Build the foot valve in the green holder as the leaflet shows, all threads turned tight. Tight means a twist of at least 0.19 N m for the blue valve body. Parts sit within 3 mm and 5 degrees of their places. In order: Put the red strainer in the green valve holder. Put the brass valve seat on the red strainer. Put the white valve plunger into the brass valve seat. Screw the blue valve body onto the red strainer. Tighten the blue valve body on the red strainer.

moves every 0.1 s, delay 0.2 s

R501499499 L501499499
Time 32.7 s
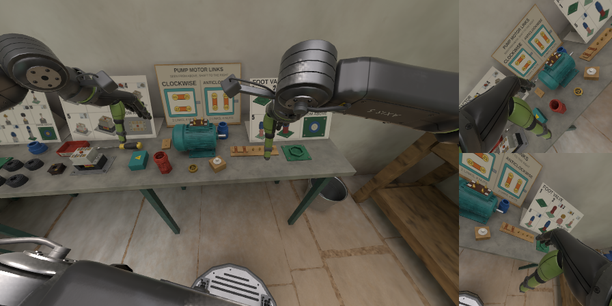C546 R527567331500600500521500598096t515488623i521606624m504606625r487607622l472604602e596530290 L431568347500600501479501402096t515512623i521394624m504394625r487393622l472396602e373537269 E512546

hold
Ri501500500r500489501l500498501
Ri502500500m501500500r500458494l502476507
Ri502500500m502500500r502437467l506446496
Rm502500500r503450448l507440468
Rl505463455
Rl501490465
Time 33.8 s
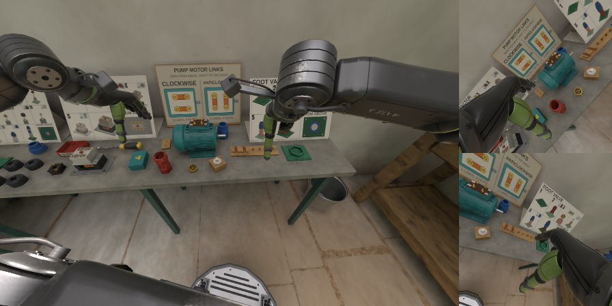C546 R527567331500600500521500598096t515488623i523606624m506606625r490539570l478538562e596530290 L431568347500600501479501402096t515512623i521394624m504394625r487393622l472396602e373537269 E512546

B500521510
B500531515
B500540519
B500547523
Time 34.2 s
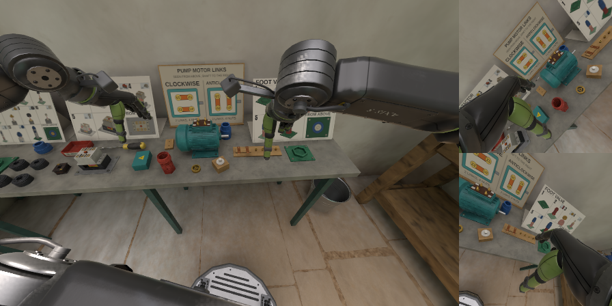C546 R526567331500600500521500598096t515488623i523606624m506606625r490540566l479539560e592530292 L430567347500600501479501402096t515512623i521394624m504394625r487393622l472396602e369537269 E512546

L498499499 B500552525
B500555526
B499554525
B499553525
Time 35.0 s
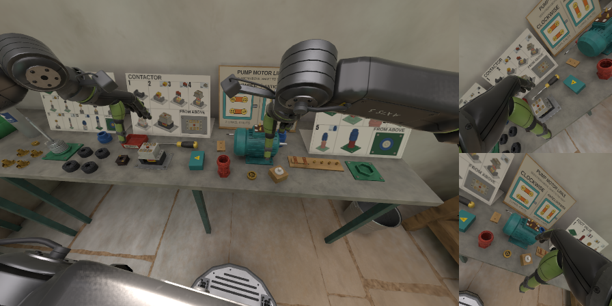C546 R527567331500600500521500598096t515488623i523606624m506606625r490540566l479539560e594530291 L431568347501600501479501402096t515512623i521394624m504394625r487393622l472396602e372537268 E512546

B500517508
hold
hold
hold
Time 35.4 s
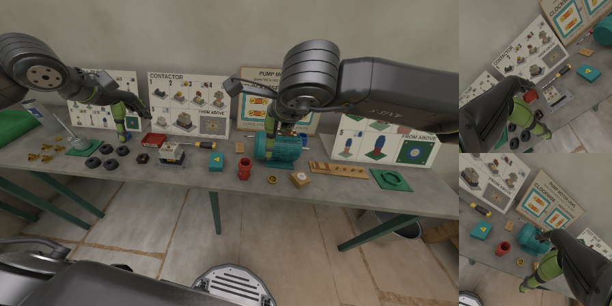C546 R528567331500600500521500598096t515488623i523606624m506606625r490540566l479539560e598531289 L432568346501600501479501402096t515512623i521394624m504394625r487393622l472396602e375536269 E512546

hold
hold
hold
hold
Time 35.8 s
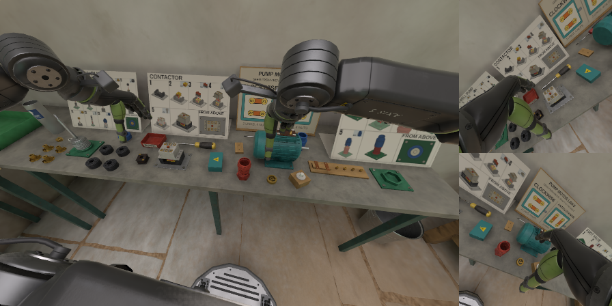C546 R527567331500600500521500598096t515488623i523606624m506606625r490540566l479539560e595531290 L431568347500600501479501402096t515512623i521394624m504394625r487393622l472396602e373537269 E512546

hold
hold
hold
E498500
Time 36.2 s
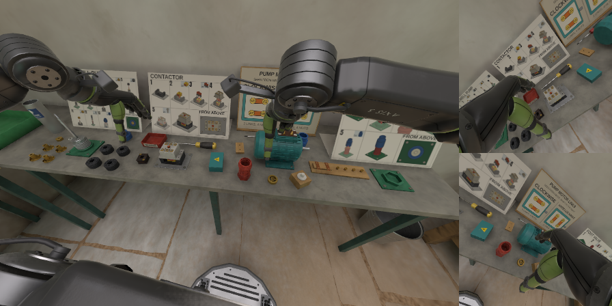C546 R527567331500600500521500598096t515488623i523606624m506606625r490540566l479539560e596530290 L431568347500600501479501402096t515512623i521394624m504394625r487393622l472396602e373537269 E512546

E481498
E451495
E420491
E402489
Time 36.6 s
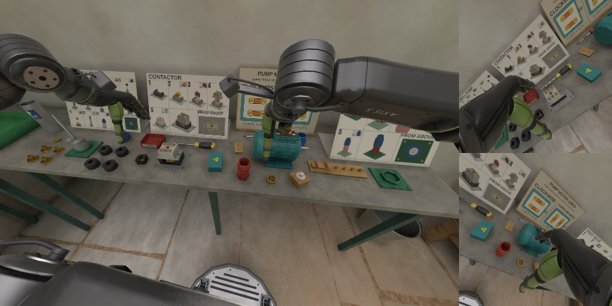C546 R523567332500600500517500599096t515488623i523606624m506606625r490540566l479539560e594531294 L426568344500600501483501401096t515512623i521394624m504394625r487393622l472396602e372537264 E510546

E405489
E428492
hold
hold
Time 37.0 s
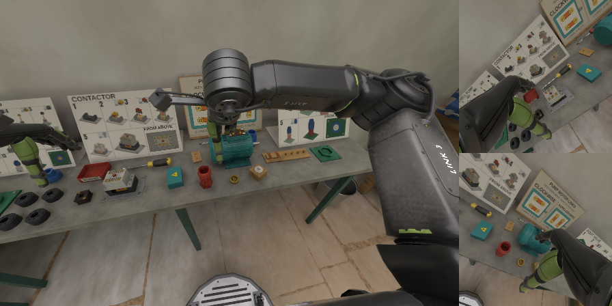C543 R488567333500600500482500598096t515488623i523606624m506606625r490540566l479539560e567531322 L393569311500600501518501402096t515512623i521394624m504394625r487393622l472396602e369538218 E490544

hold
hold
hold
hold
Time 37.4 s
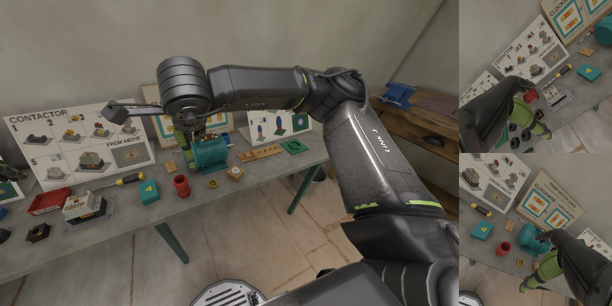C542 R473568330500600500469500595096t515488623i523606624m506606625r490540566l479539560e554532330 L383569295500600501531501405096t515512623i521394624m504394625r487393622l472396602e372538199 E482543

hold
R497506502500499500500t500511501i500485501m500488500
R491514504500498500500
R484523507500496500500t500514501i501488500m500488500
R479531510500494500500t500510500m500490500
R477537511500492501500t500505500i500496500m500495500
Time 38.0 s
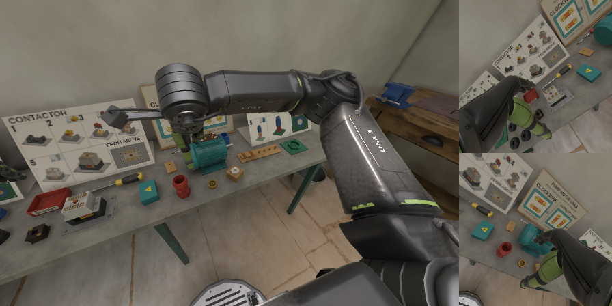C542 R470572332500600500466500594080t515498624i523591625m506595625r490540566l479539560e551535331 L383569295500600501531501405096t515512623i521394624m504394625r487393622l472396602e372538199 E482543

R477539511500491501500t500501500i500499500m501500500
R480539509500492501500t500507500i499495500m500497500r500500499l500500499
R483536507500493501500t500501500i500499500m500499500r500501500l501500500
R489531505501495501500t500508500i500496500m500495499r500500499l500500499
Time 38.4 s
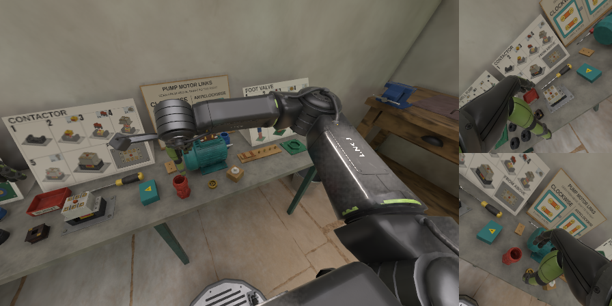C543 R460589337501600500456501590069t515505624i524588625m507590625r490540566l479539560e546545333 L383569295500600501531501405096t515512623i521394624m504394625r487393622l472396602e372538199 E482543

R494525503501497501500t500498500i500501500m500499500r500500501l500500501
R498517500500498500500t500498500
R500508500i500502500
R501504499
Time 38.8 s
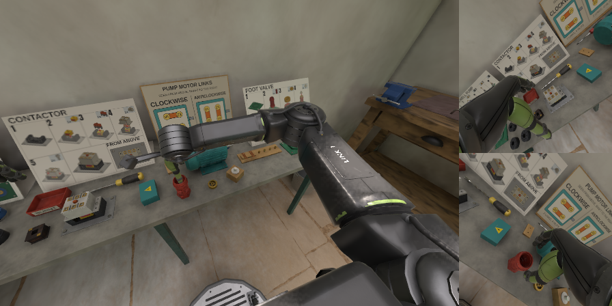C543 R455601339500600500450500587060t515510625i524585625m506586625r490540566l479539559e544551333 L383569295500600501531501405096t515512623i521394624m504394625r487393622l472396602e373538199 E482543

Rr500500499
R502500499
hold
R501499500
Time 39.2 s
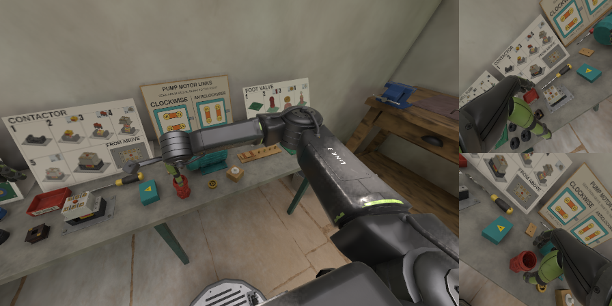C542 R455604339500600500449500586065t515507625i524586625m506587625r490540566l479539560e543552333 L383569295500600501531501405096t515512623i521394624m504394625r487393622l472396602e372538199 E482543

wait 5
R502498499
hold
R502498499
hold
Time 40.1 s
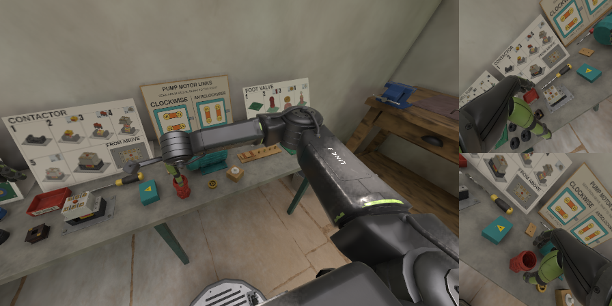C542 R455604339500600500449500586065t515507625i524586625m506587625r490540566l479539560e543552333 L383569295500600501531501405096t515512623i521394624m504394625r487393622l472396602e372538199 E482543

hold
R502505501500500501500
R502511502
R501514502
R501513501
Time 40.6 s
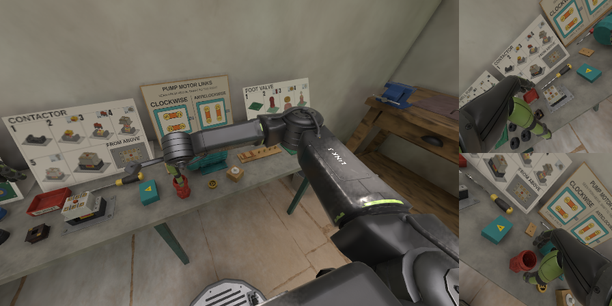C542 R455605339500600500449500586065t515507625i524586625m506587625r490540566l479539560e544553333 L383569295500600501531501405096t515512623i521394624m504394625r487393622l472396602e373538199 E482543

R501509499
R501504499
R501501499
hold
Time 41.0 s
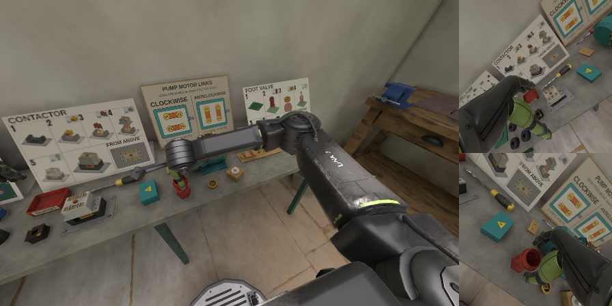C543 R455610340500600500449500586065t515507625i524586625m506587625r490540566l479539560e544556333 L383569295500600501531501405096t515512623i521394624m504394625r487393622l472396602e372538199 E482543

hold
Rt500511500i500488500m500488500
hold
Rt500511500i500488500m500488500
Rt500509500
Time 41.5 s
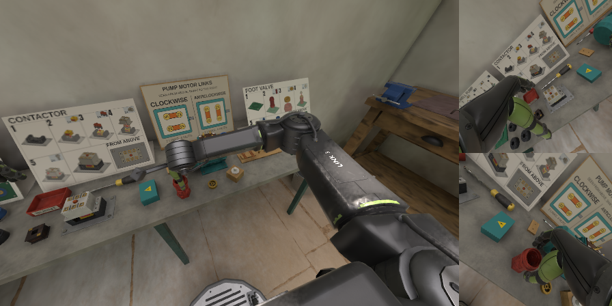C542 R455611340500600500449500586048t515515625i524577626m506578626r490540566l479539560e544556333 L383569295500600501531501405096t515512623i521394624m504394625r487393622l472396602e372538199 E482543

Rt500505499m500497499l500500499
Rt502522495i499489498m500489496r500501498l500500498
Rt504537488i498481495m499482493r500500497l501500497
Rt504541485i498479494m499479492r500500497
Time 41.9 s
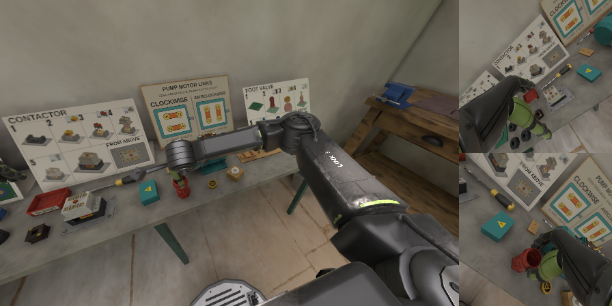C542 R455611340500600500449500586042t515517625i524574626m506574626r490540566l478539560e544556333 L383569295500600501531501405096t515512623i521394624m504394625r487393622l472396602e372538199 E482543

R502494500t504541485i497477493m499476491r500500497l501501497
R502485500t504538487i497478494m500477492r500500497
R509475502501501500500t503535488i497480494m500478492r500500497l500500498
R521469506500502500500t503530491i498483496m500482494r500500497l500500498
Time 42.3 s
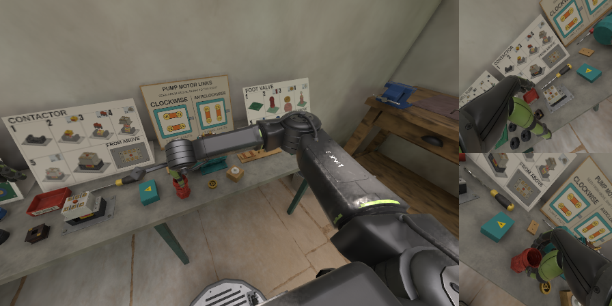C543 R455608340500600500449500586039t515519624i524573625m505574626r490540561l479540556e544555333 L383569295500600501531501405096t515512623i521394624m504394625r487393622l472396602e373538199 E482543

R533468511500503500500t502525494i498486497m500485495l500500498
R542471514500504500500t502521495i499488497m500487495r500501497l500501498
R546476516500505500500t502518496i499489498m501488496l500501498
R548480517500505500500t502516497i499490499m501489497
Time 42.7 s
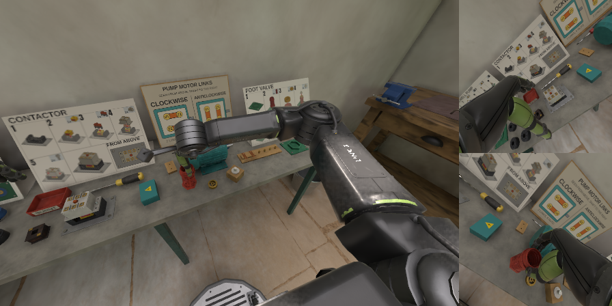C542 R468595344499600500453499588040t515519624i524573625m505574626r491541558l479540553e557548333 L383569295500600501531501405096t515512623i521394624m504394625r487393622l472396602e373538199 E482543

R548484517500505500500t502519496i498490498m500489496r499501499l500501499
R548485519500506500500t502523495i498488497m500487496l500501499
R548488520499506499500t502524495i498487497r499501499
R549492522499506499500t502526494m500486495r500502499
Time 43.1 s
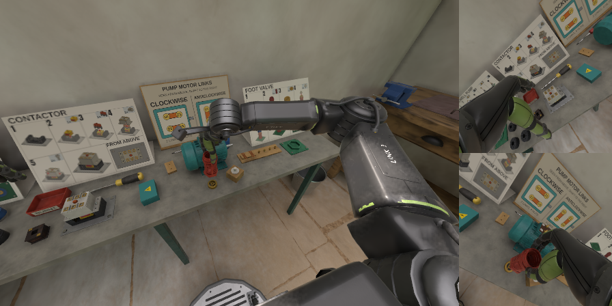C543 R489588352499600501461499592040t515518624i524573626m506573626r490542556l478542551e576545329 L382569295500600501531501405096t515512623i521394624m504394625r487393622l472396602e372538199 E482543

R548495524500506500500t503527493i498486497m500485495
R547499526500507500500r500501500
R546502527500507500500
R546504528501506499500
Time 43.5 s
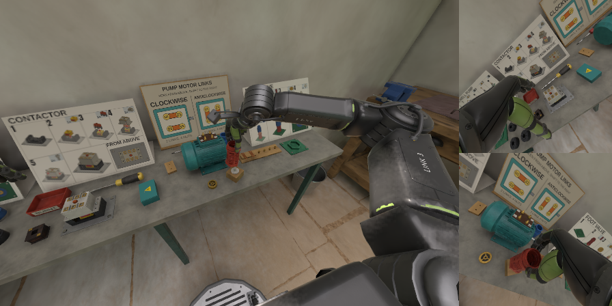C543 R507586361499600500468500595040t515518624i524573626m507573626r490543556l478542551e589546323 L382569295500600501531501405096t515512623i521394624m504394625r487393622l472396602e372538199 E482543

R545505528501506499500
R545506527500507500500
R544507527500507500500t503525494
R544508527500506500500
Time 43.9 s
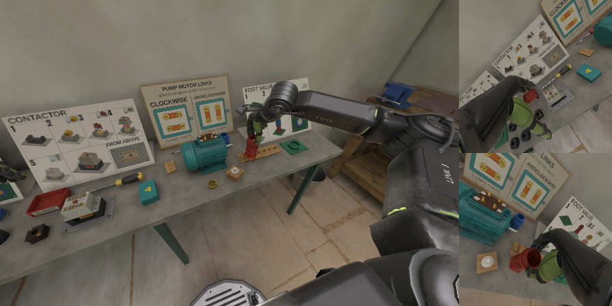C543 R530589376500600500479500598040t515518624i524573626m507573626r490543556l478542551e602550315 L382569295500600501531501405096t515512623i521394624m504394625r487393622l472396602e372538199 E482543

R545508528500506500500
R545507527501506500500t502524494i498487497m499486495
R545507527501506500500
R544507528501506500500e503499496
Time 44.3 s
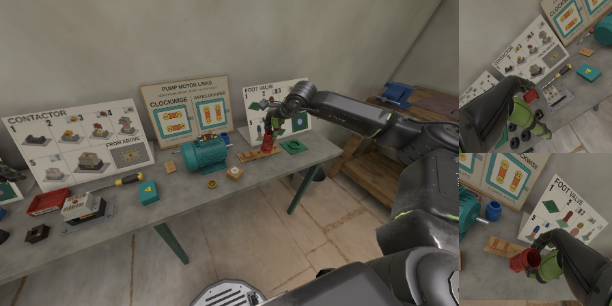C543 R549593388500600500488500599040t515518624i524573626m506573626r490543556l478542551e607552310 L382569295500600501531501405096t515512623i521394624m504394625r487393622l472396602e372538199 E482543

R544508528500506499500
R545507528500505500500
R543508526501504500500
R540507525501504499500
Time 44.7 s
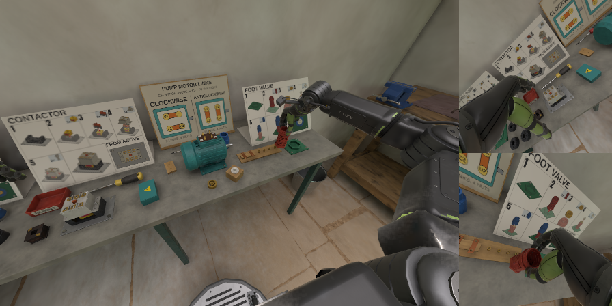C543 R566596399500600499496501600040t515518624i524573626m506573626r490543556l478542551e607552310 L382568295500600501531501405096t515512623i521394624m504394625r487393622l472396602e372538199 E482543

R535507522501504500500
R529506517501503500500
R518506511
R508506504
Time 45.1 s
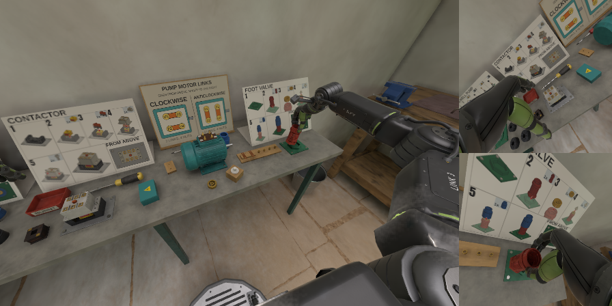C543 R584600411499600500502500600040t515518624i524573626m506573626r490543556l478542551e604554313 L382568295500600501531501405096t515512623i521394624m504394625r487393622l472396602e372538199 E482543

R502504500
R500502499
hold
hold
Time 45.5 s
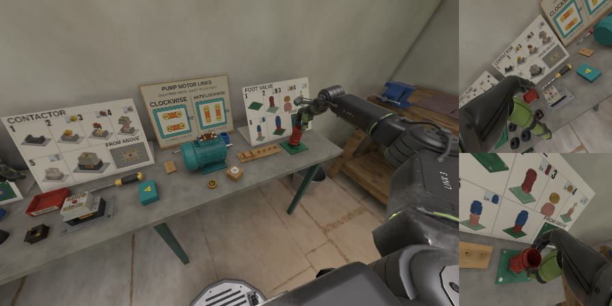C543 R587603412500600500502500600040t515518624i524573626m506573626r490543556l478542551e603555313 L382568295500600501531501405096t515512623i521394624m504394625r487393622l472396602e372538199 E482543

R499499499
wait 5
R499498498
hold
hold
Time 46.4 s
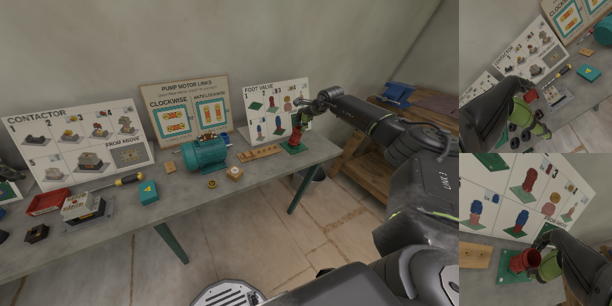C543 R586603412500600500502500600040t515518624i524573626m506573626r490543556l478542551e603555313 L382568295500600501531501405096t515512623i521394624m504394625r487393622l472396602e372538199 E482543

hold
R501499499501500498500
R501500499502500494500
R502501499502500493500
R501503499
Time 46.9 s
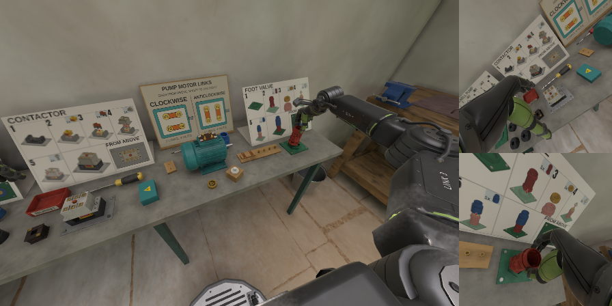C543 R587603412502600501502499600040t515518624i524573626m506573626r490543556l478542551e604555313 L382568295500600501531501405096t515512623i521394624m504394625r487393622l472396602e372538199 E482543

R500504499
R500505499
R500505499
R500504498
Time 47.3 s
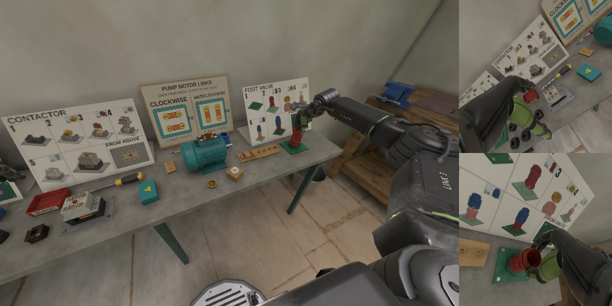C543 R587605412507600503502497600040t515518624i524573626m506573626r490543556l478542551e604555313 L382568295500600501531501405096t515512623i521394624m504394625r487393622l472396602e372538199 E482543

R500504498
R500504499
R500504499
R500505498
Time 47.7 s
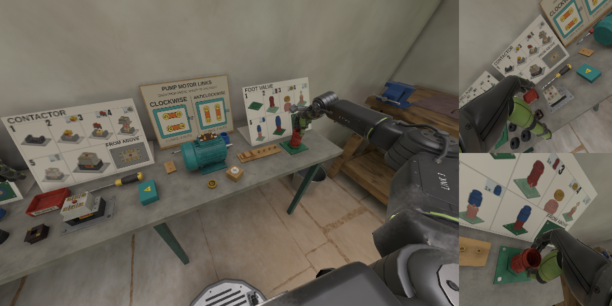C543 R587608412507600503502497600040t515518624i524573626m506573626r490543556l478542551e604556313 L382568295500600501531501405096t515512623i521394624m504394625r487393622l472396602e372538199 E482543

R500504498
R499498499500500500500t502525494m501485494
hold
hold
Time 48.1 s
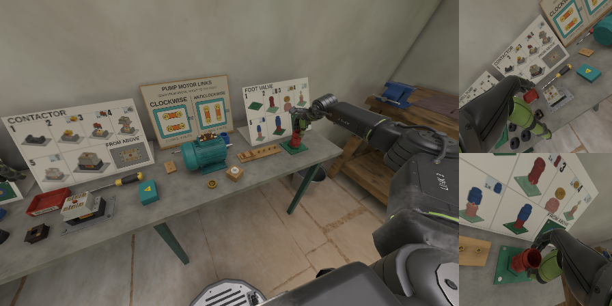C542 R587609412507600503502497600040t515518624i524573625m506573626r490543556l478542551e604557313 L382568295500600501531501405096t515512623i521394624m504394625r487393622l472396602e372538199 E482543

hold
hold
hold
Rt502518497i499490498m500489496
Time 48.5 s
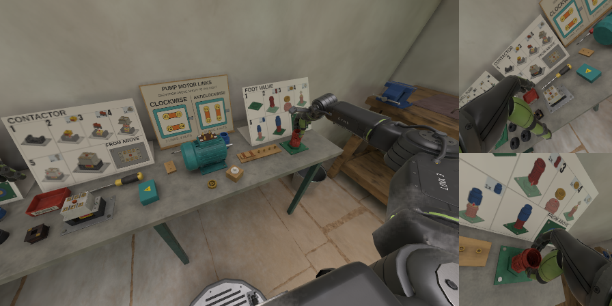C543 R587609412507600503502497600041t514517624i524573625m507573626r490543556l478542551e604557313 L382568295500600501531501405096t515512623i521394624m504394625r487393622l472396602e372538199 E482543

Rt500505499i500497499m500497499
Rt500499500i500501500m500501500
Rt500497500i500504500m500504500
Rt500495500i499506500m500507500
Rt501491500i499511500m500511500r500500503l500499501
Rt501495500i500508500m500507500r500498506l501498505
Ri500504500r500496505l500498504
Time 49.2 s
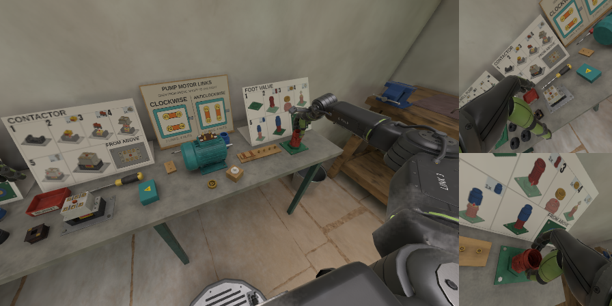C543 R587609412507600503502497600051t514513624i524578625m507579626r490543556l478542551e604557313 L382568295500600501531501405096t515512623i521394624m504394625r487393622l472396602e372538199 E482543

R500497498t500501500r500498505l501499506
R500489498r500501503
R498479498r500501503l501499503
R491470494r500500502l500500502
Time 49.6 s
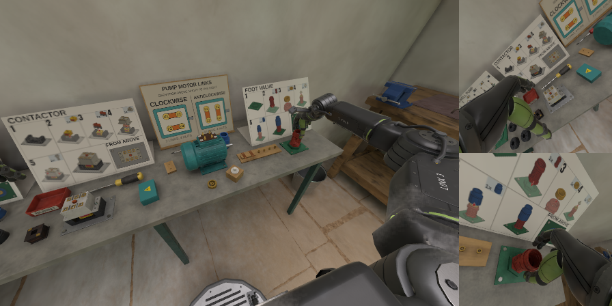C543 R587608412507600503502497600060t515509624i524584625m507584626r490540563l479540557e604556313 L382568295500600501531501405096t515512623i521394624m504394625r487393622l472396602e372538199 E482543

R482466487500501500500t500501500m499499499r500499502l500500501
R472471480500502501500t501510500i500496500m499495499r500499500l500500499
R464478475500503501500t500501500i500499500m500499500r500500501l501500500
R460487472499503500500t500512499i500494500m500494499r500500499l500500499
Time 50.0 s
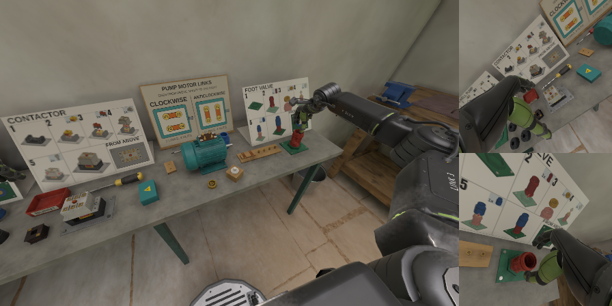C543 R583597409507600503503497600059t515510624i524584625m507584626r490541566l479539559e605553312 L382568295500600501531501405096t515512623i521394624m504394625r487393622l472396602e372538199 E482543

R458494471499503501500t500498500i500499500m500499500r500500501l500500501
R458500471500503501500t500497500
R458503471500503501500m500502501
R458505471499503501500
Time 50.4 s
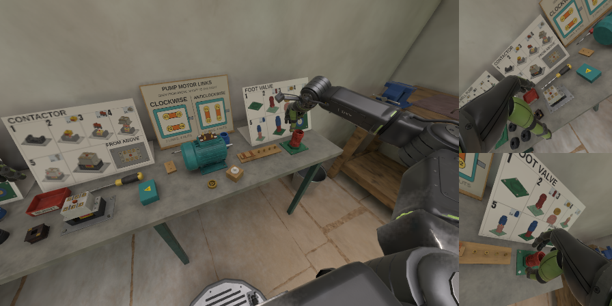C543 R566591398506600503507497600046t515518624i523580626m506579625r490540565l479539559e607551310 L382568295500600501531501405096t515512623i521394624m504394625r487393622l472396602e372538199 E482543

R458505471499503501500e490497509
R458505471500503501500
R458505471500503501500
R459506471500503501500
